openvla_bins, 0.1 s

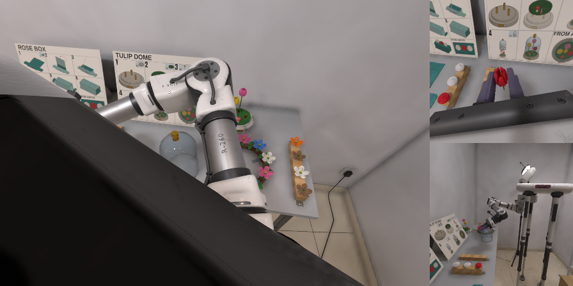R -370 -81 606, -8 -33 94, 98 -18 2, 22. Base. Head 34 52. Camera 636, 0 -62 -78

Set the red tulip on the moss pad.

146 123 132 128 127 127 47 128 128 128 128 128
